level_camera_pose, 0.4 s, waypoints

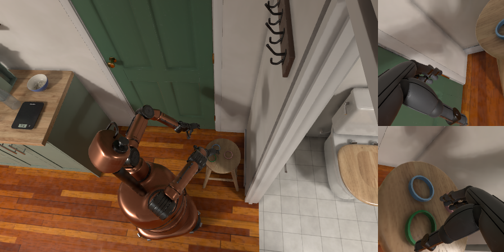R -12 1813 714, 1 100 0, 88 -1 47, 80, tips 12 -7 104, 18 86 105, 3 86 105, -10 86 102. L -139 1765 894, 1 100 -1, -79 0 -61, 80, tips 13 7 104, 18 -86 105, 3 -86 105, -11 -86 102. Camera 2317, -9 88 47, 99 10 0
R497953429501600500588499547080t500500500i500500500m500500500r500500500 L465941474501600499421500439080t500500500i500500500m500500500r500500500

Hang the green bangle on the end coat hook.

R497962427500600501588499547080t500500501 Lt500500501
